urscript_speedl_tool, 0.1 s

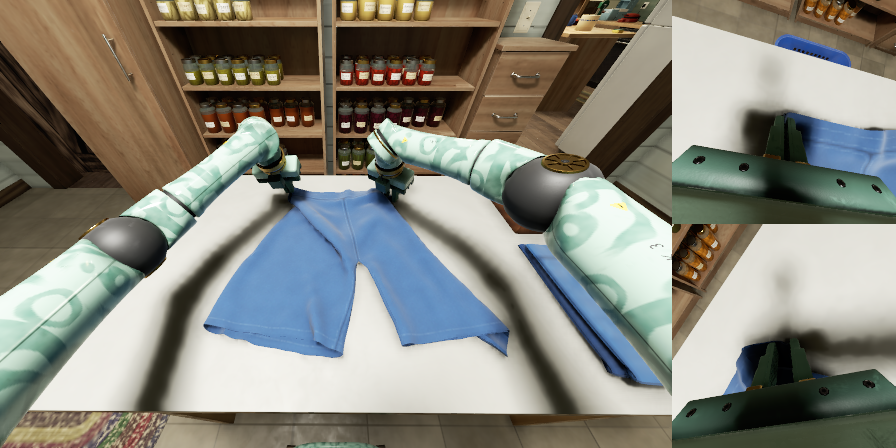R 162 415 521, 24 93 29, 76 1 -65, 18. L -138 397 533, 11 90 41, 99 -10 -4, 3. Base. Head 0 46. Camera 432, 0 72 70, 100 0 0

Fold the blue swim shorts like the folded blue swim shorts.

speedl(in_tool([-0.001, -0.006, 0.000, -0.04, -0.01, -0.01]), a=5) # right
rq_move(230) # right
speedl(in_tool([0.000, 0.000, 0.000, 0.00, 0.00, 0.00]), a=5) # left
rq_move(255) # left
set_base([0.000, 0.000, 0.00])
set_head([0.00, 0.00])
